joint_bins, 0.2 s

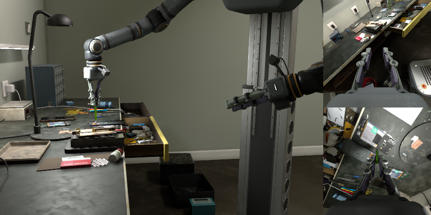R joints -8 55 68 59 -70 82, 353 -581 874, 0 -1 -100, 98 -18 0, 9. L joints -3 12 84 82 -78 65, 435 86 939, 16 -91 -37, -95 -4 -31, 32. Torso joints 875. Camera 1249 440 1081, -79 -59 -17, -60 80 0

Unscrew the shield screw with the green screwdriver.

129 128 127 129 128 42 0 128 128 128 128 128 128 78 128
